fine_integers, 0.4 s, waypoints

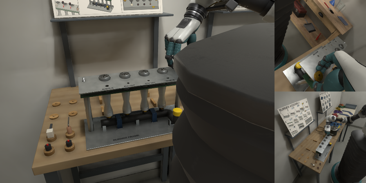R 364 -283 194, 0 -1 -100, 19 98 -1, 28, tips 15 25 124, 24 68 126, 6 68 125, -10 40 66, -22 39 59. Base. Camera 52 248 393, 62 -65 -44, -73 -68 -2
36356,-28265,19422,2938,31243,-101,2775,1453,2537,12416,2365,6812,12559,639,6812,12528,-966,4037,6591,-2154,3934,5941,0,0,0

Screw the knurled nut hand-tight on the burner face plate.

36548,-28069,19487,-1550,31361,-21,614,1453,3036,12416,2365,6212,12559,639,6312,12528,-969,3973,6532,-2126,3917,5894,0,-4,-3
